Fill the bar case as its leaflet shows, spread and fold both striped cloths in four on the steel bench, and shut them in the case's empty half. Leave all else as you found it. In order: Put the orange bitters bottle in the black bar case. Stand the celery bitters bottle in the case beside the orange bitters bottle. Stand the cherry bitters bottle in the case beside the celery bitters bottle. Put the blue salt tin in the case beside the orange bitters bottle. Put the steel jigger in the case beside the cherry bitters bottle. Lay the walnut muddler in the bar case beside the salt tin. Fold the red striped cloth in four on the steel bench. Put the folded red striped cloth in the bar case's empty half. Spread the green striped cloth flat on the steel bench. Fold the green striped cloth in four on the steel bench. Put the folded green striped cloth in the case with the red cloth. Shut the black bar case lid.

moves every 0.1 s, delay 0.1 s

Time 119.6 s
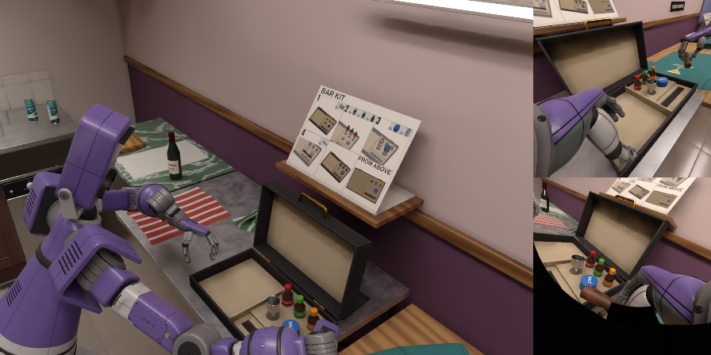C529 R534736451488596524543483589013t515531625i521559626m504558625r488559621e463712431 L448731537510591460402501478060t515491625i522416626m503416625r487415622e378718607

hold
hold
R492503508500503500500e491519499
R482506516499507500500
R470511524499511501500
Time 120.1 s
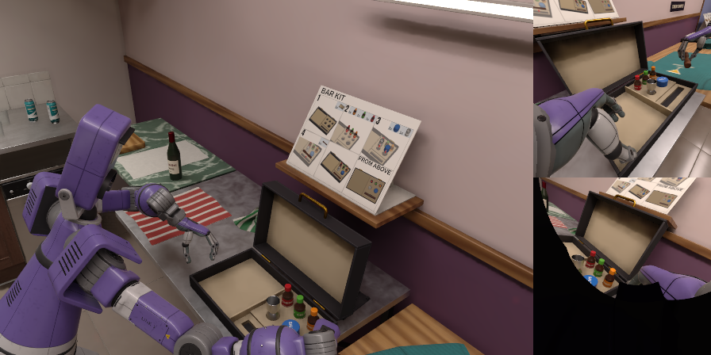C529 R532736454489596524545484588013t515531625i521559626m504558625r488559621e459719430 L448731537510591460402501478060t515491625i522416626m503416625r487415622e378718607

R463511530499513501500
R458514534500515501500
R458513536500516501500e461545509
R457514537500516502500e461541514
R457513537499515502500e462534515
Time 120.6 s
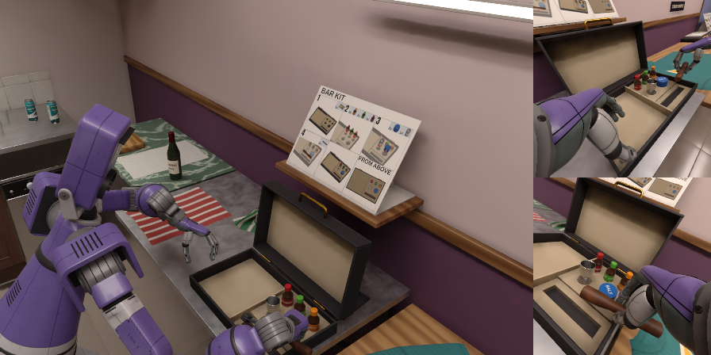C529 R512743470494597524567486573013t515531625i521559626m504558625r488559621e439744432 L448731537510591460402501478060t515491625i522416626m503416625r487415622e378718607

R464511531499513501500e468525512
R473508523500510501500e477518510
R484505514
R494501505500501500500
R499500501500500500500
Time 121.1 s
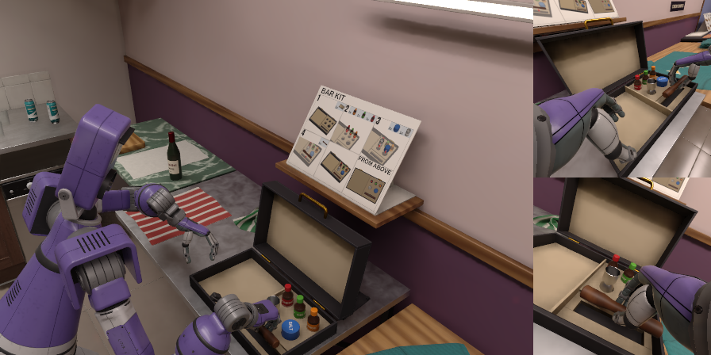C529 R497747482498597524579487560013t515531625i521559626m504558625r488559621e428752436 L448731537510591460402501478060t515491625i522416626m503416625r487415622e378718607

hold
hold
hold
R501504499501498501500
R501509498502496502500
R501514497503495502500
